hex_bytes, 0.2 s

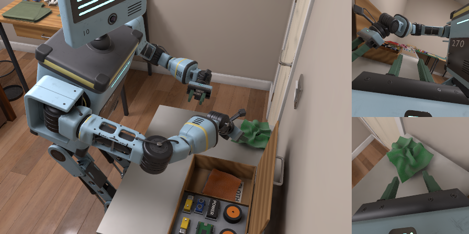R 251 1010 957, 53 76 39, 59 0 -80, 63. L 70 940 1101, -25 -16 -95, -96 -10 27, 40. Base. Camera 1096, -1 69 73, 100 2 0

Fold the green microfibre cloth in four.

8668378DC7F98148126D77DC8247EB7C68CA8DCA1C800800800
